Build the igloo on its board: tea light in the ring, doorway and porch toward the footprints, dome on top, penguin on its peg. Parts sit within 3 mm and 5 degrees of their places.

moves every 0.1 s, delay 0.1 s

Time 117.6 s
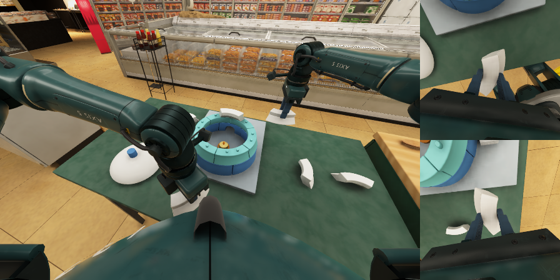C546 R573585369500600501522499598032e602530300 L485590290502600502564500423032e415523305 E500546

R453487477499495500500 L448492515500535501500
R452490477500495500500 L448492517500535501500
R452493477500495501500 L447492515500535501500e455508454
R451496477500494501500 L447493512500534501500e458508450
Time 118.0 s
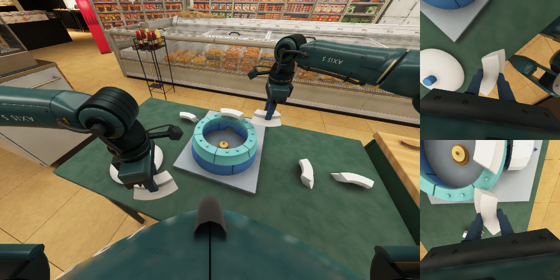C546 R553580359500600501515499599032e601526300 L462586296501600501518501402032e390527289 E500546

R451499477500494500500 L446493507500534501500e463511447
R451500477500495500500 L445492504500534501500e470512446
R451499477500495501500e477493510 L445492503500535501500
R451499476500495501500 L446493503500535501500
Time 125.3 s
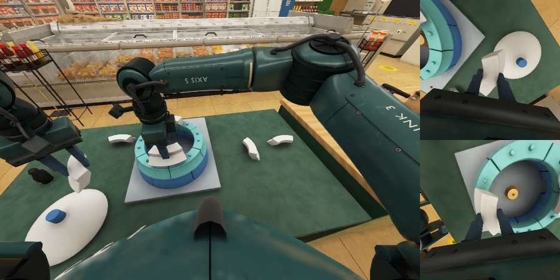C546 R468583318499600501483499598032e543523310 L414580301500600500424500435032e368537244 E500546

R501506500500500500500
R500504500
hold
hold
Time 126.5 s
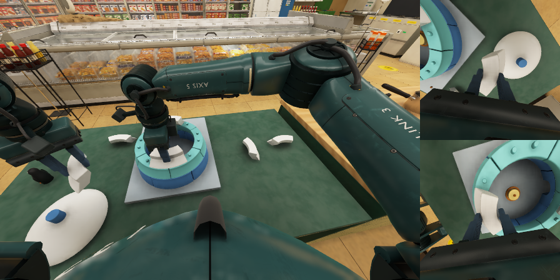C546 R468586318499600501483499599043e544524310 L414580301500600500424500435032e368537244 E500546

hold
hold
R500498500
R500495500
R504490501 L502499501
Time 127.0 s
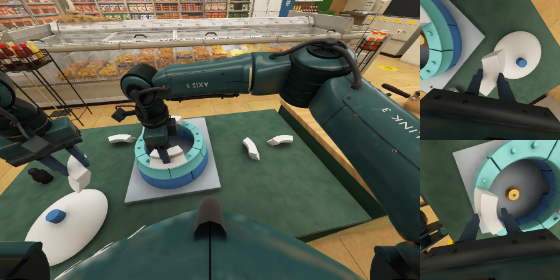C546 R468585318499600501483499599049e544524310 L414580301500600500424500435032e368537244 E500546

R511483504 L505499503
R523483509 L513498509
R537490515 L523496516
R546499519500500500505 L532494523
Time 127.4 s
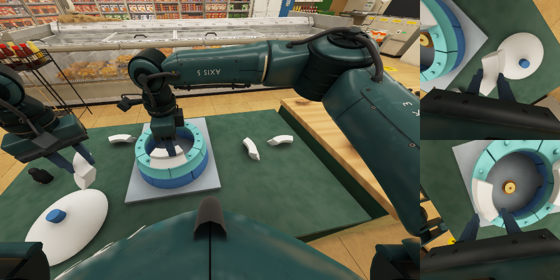C546 R476579321499600501483499599049e549521311 L418579304500600500424500435032e368536248 E500546

R551506520 L537493527
R551510520 L539493528
R551511520 L540493528501500500500
R551511519499500499500 L538494527e524486540
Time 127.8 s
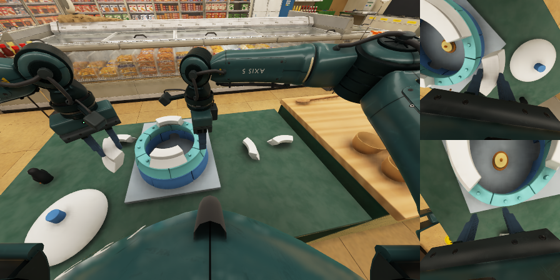C546 R497582329498600501483498599054e568523311 L434576315500600500424499435032e375531268 E500546

R551512519 L535494524
R551512520 L526495519
R552512520 L516497512
R551511520 L508499506
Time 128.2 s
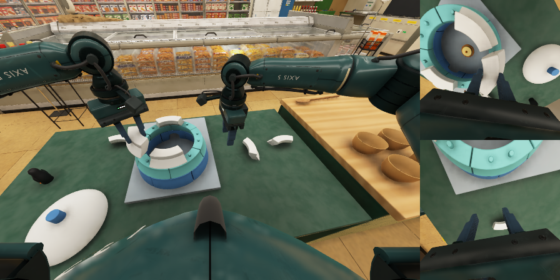C546 R519587338499600501483499599054e586526307 L447574325500600500424500435032e385526283 E500546

R550511520e529505486
R551511520e527504485
R551511520
R551512520
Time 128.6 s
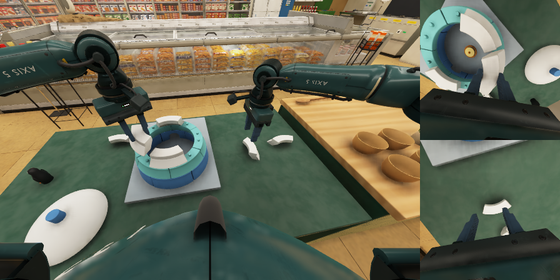C546 R541592347499600501483499599054e600529301 L449574326500600501424500435032e387526285 E500546

R551512520
R551512520
R551511520
R550511519
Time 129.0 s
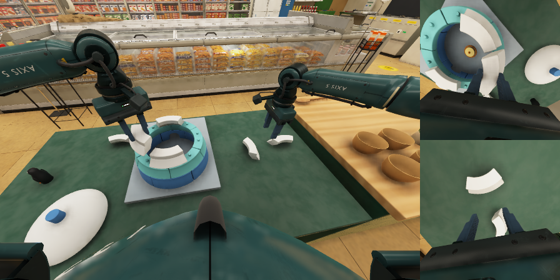C546 R564597356499600501483499599054e608533296 L449574326500600501424500435032e386526285 E500546

R546510518
R537508515500500499500
R524505510
R512503505
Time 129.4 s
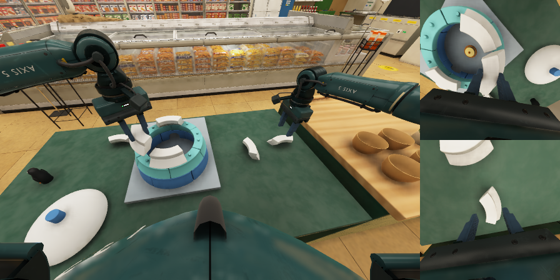C546 R581601363499600501483499599054e611536294 L449574326500600501424500435032e386526285 E500546

hold
hold
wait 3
L499501500
L498505499
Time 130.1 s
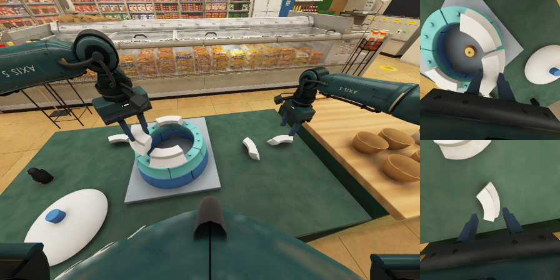C546 R583601364500600501483499599054e611537294 L449574326500600501424500435032e386526285 E500546

L498512499499500499500
L499518499
R500504500 L500519499
R500510499 L502516499
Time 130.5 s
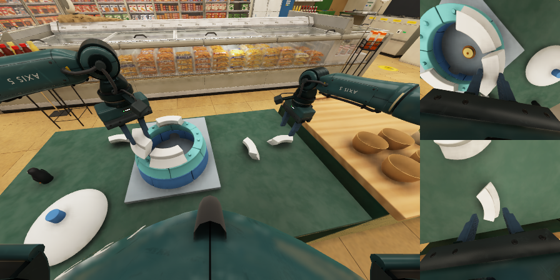C546 R583601364500600501483499599054e611537294 L448579325501600500424500435032e386528284 E500546

R500518498e500505500 L501512500
R500524498e499506501 L501509500
R500523498 L500507500
R500519499 L500506500
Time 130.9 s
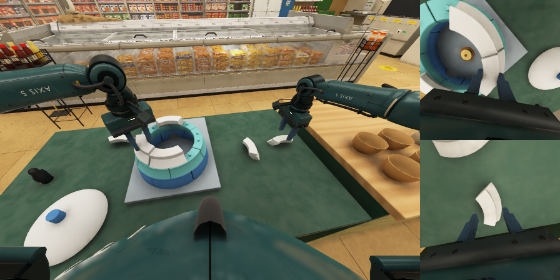C546 R583608363500600501483499599054e611539294 L449584325501600500424500435032e386531285 E500546

R500511500 L500504500
R500506500 L500502500
hold
hold
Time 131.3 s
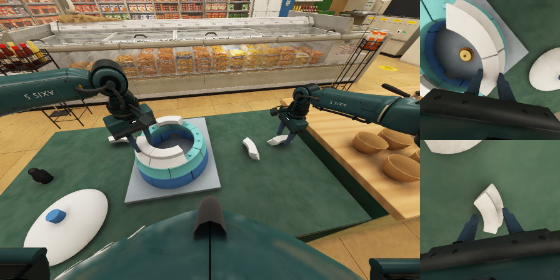C546 R583614363500600501483499599054e610541294 L449586325501600500424500435032e385531285 E500546

R500500500500500501460
R500500500500500501460
R500500500500500500460
R500499500500500500460
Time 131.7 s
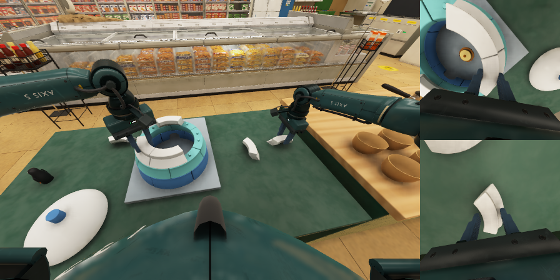C546 R583614363499600501483499599040e610542294 L449586325501600500424500435032e385531285 E500546

hold
hold
R500500501
hold
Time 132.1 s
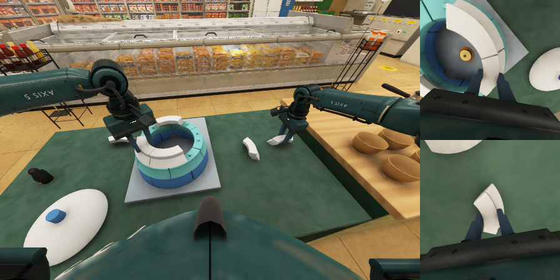C546 R583614363499600501483499599032e610542294 L449586325501600500424500435032e385531285 E500546

hold
hold
L500502500500500500517
hold
L500501500
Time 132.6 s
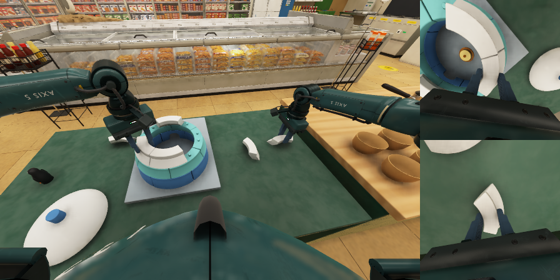C546 R583614363499600501483499599032e610542294 L449586325501600500424500435040e385531285 E500546

hold
R500498500 L500498500
R500495500 L500496500
R500487500 L498491502500499500500
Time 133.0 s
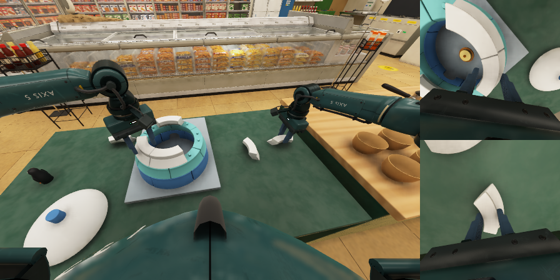C546 R583614363499600501483499599032e610542294 L449586325501600500424500435049e385531285 E500546

R500475500 L494484505500497500500
R497465500 L486483511500492500500e497492495
R493459499500502500500 L476488519500486500500e495495493
R482463498499506500500 L468497525500482500505e495498493
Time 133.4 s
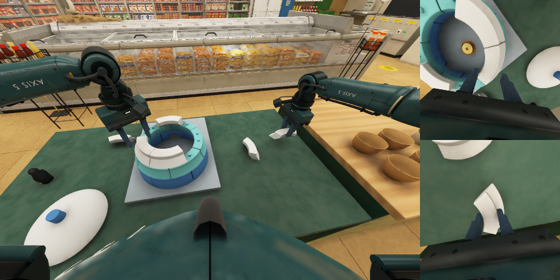C546 R582602363499600501483499599032e611538293 L444580329501600500429501429049e385529284 E500546

R469473497499510500500 L464507528500479501500
R458482496500512499500 L463514529500478501500
R451487496500514500500 L463519529500479500500
R448489496500515500500 L463522529501479500500
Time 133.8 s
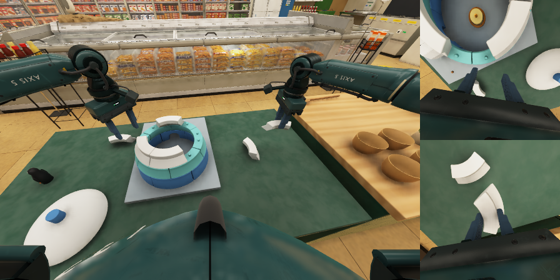C546 R568591361500600501499499600032e608532296 L429583340501600499454500411054e383530282 E500546

R448490495500515500500e476489515 L464523529501479501500
R449490495500515500500 L464523529501479501500
R449490495500516501500 L465522529501479501500
R448490495500516501500 L466521527501480501500
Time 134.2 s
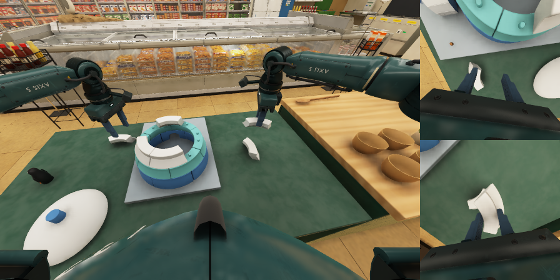C546 R546587359500600500521500598032e598528302 L413593353500600500485500401054e384534283 E500546

R448490495500515500500 L469520525501482501500
R448490495500515500500 L476516520501486500500
R448489495500515501500 L485510513501491500500
R449489495500516501500 L493504507501496500500
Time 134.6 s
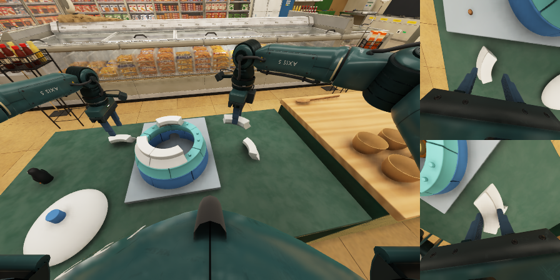C546 R523582356500600500543500590032e584526308 L401601362500600500509500400054e388538288 E500546

R449489495500516500500
R448490495500515500500
R448490495501515500500
R450490495501515500500
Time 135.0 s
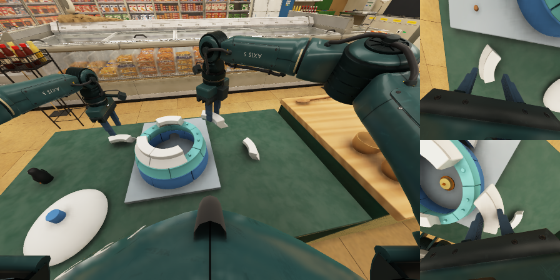C546 R501578354499600500563501578032e566523311 L400601363500600501511500401054e389539289 E500546

R455491496500513500500
R464493497500510501500
R477495498500507501500
R489497499
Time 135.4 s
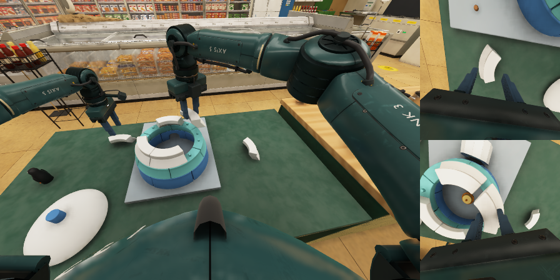C546 R483574352499600500576501565032e547523310 L400601363500600501511501401054e389538289 E500546

R497499500500501500500
R500500500
hold
hold
R500500500
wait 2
R500502499
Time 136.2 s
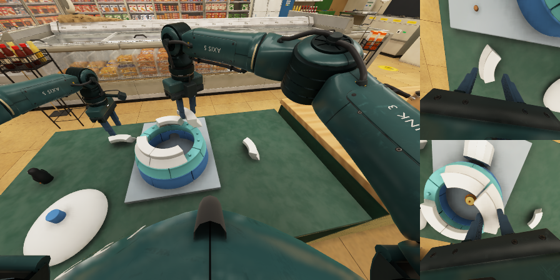C546 R482574352499600500577501564032e544522310 L400601363500600501511501401054e389538289 E500546

R500506499501500500500
R500512500
R500517500 L500501500
R499518500 L499505500
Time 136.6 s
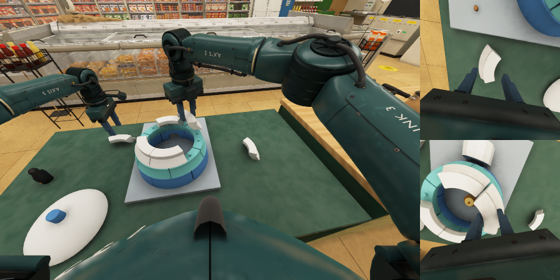C546 R482578352499600500577500564032e545523310 L400601363500600501511501401054e389538289 E500546

R498515500 L499510500499499500500
R498512500 L498519500
R499509500 L498525500500499500500
R500507500 L499524500500499500500
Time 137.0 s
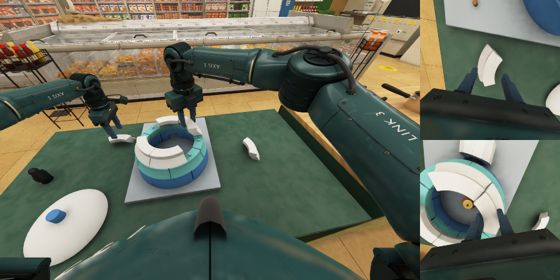C546 R481584352499600500577500564032e545527311 L399608363500600500512500401054e389540290 E500546

R500505500 L500519501
R500504500 L500512500
L500506500
R500502500
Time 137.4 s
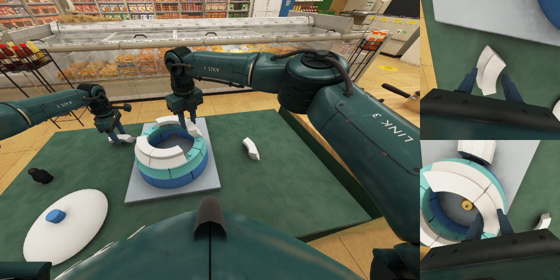C546 R481586352499600500577500564032e545528311 L399615363500600500513500401054e390544291 E500546

hold
L500500500500500500460
L500500500500500500460
L499500500500500500460
L499500500500500500460
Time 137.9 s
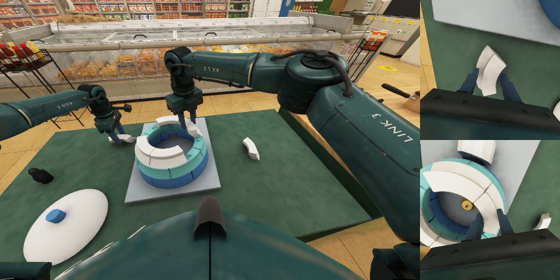C546 R481586352499600500577500564032e544528311 L399615363500600500513500401044e390544291 E500546

L500500500500500500465
hold
hold
hold
R500500500
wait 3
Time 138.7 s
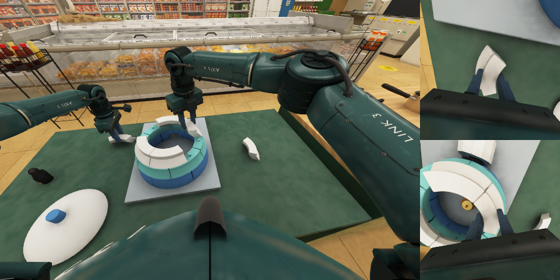C546 R481586352499600500577500564032e545528311 L399615363500600500513500401032e390544291 E500546

R500500500500500500517
hold
hold
hold
hold
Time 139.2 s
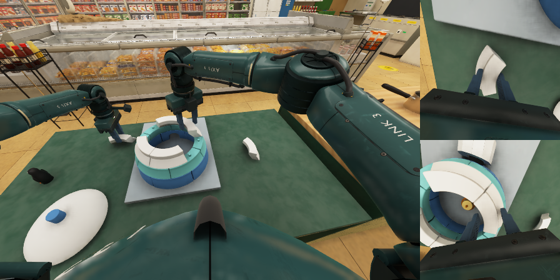C546 R481586352499600500577500564049e545528311 L399615363500600500513500401032e390544291 E500546

hold
L500499500
R500498500 L500496500
R502493500500501500500 L500490500
R507486500500502500500 L500479500
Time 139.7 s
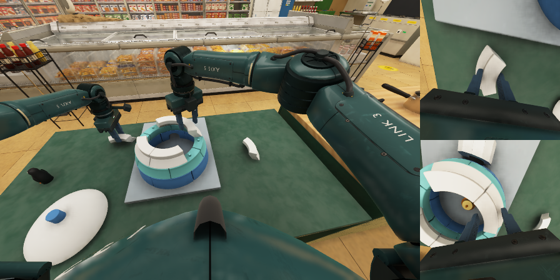C546 R481585352499600500577500564049e545528311 L399614363500600500513500401032e390544290 E500546

R517483499500504500500 L501468500500499500500
R531486499500507500500 L503459499500497500500
R542494499500509500505 L510458496500494500500
R547503500500510500500 L520462493500487500500
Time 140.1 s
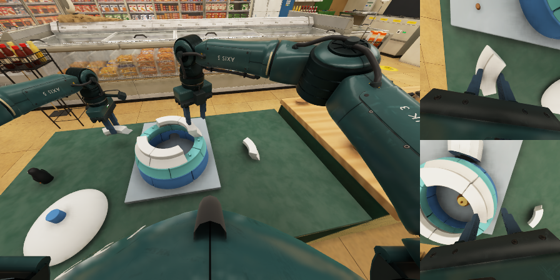C546 R491579352499600501582500557049e553524311 L400599363500600500516500401032e389539289 E500546

R549511499499510500500 L529469490499479500500
R548518499499510500500 L537474487499474500500
R548522499500510499500 L542477485500471500500
R546523499500510499500 L543478484500470500500
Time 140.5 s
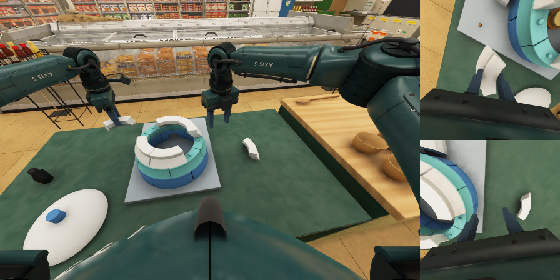C546 R512585352499600501590500544054e573524311 L413586358500600500546500411032e388533288 E500546

R546523499499510500500 L543478484500470500500e506486504
R546523499499510500500 L543478485499470500500
R546523499500510500500 L542480486500471499500
R542521499500509500500 L538486486500473499500
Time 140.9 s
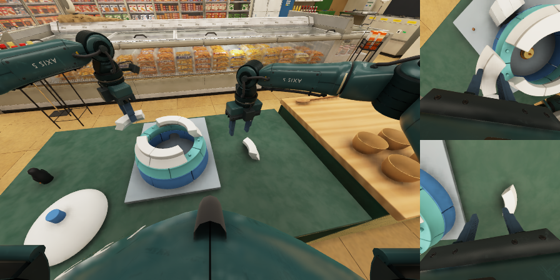C546 R532595351500600500595500530054e589529307 L432577352500600500580500440032e390528289 E500546

R535518499500508500500 L531492488500477500500
R522511500500505500500 L520497493500485500500
R512505500e505498497 L510500497500492500500
R504502500e501497499 L504501499
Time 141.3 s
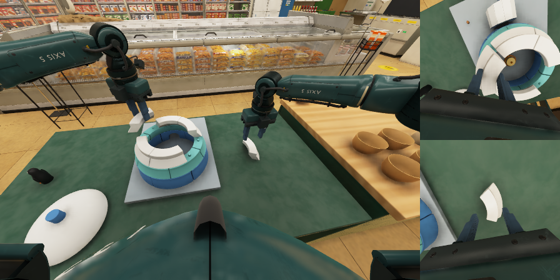C546 R544601351499600500598501521054e599532302 L443574348500600501594500465032e393525292 E500546

hold
R500500500500501500500
hold
hold
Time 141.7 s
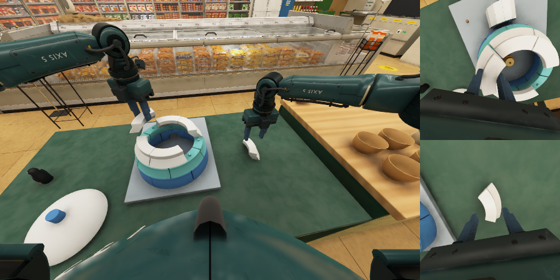C546 R545601351499600500598501520054e600531301 L444574347500600501594500466032e394525292 E500546

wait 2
L499502500
L498506500500500499500
L498513499
L499518499
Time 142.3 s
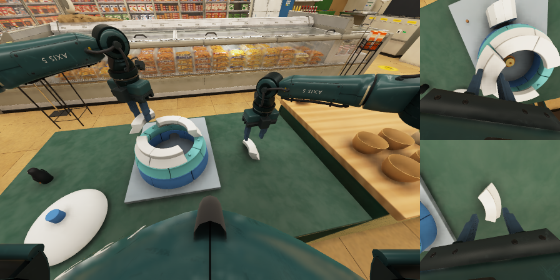C546 R545601351499600500598501520054e600531301 L444575347501600501594500466032e393526292 E500546

R500504500 L502518499
R500510499500499500500 L503516499
R500518498 L503513499
R500524498500499500500 L501510499
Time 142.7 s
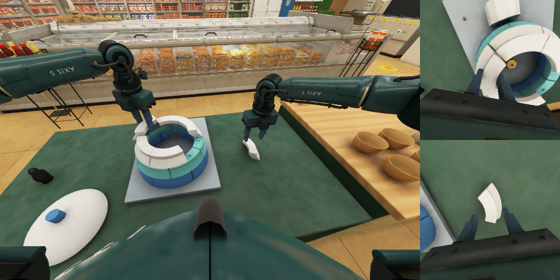C546 R545603351499600500598501520054e600532302 L444582347501600501594499466032e393529292 E500546

R500523499 L500507500
R500518500 L500505500
R500511500 L500504500
R500505500
